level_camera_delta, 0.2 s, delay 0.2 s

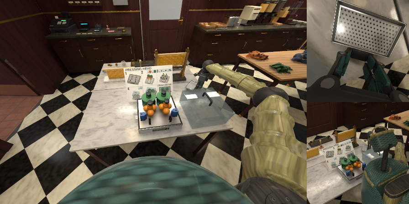R 459 649 817, -1 100 0, 61 1 79, 43. Base. Camera 693, 0 73 68, 100 0 0

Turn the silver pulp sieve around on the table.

R509524498500475500490 B500500500
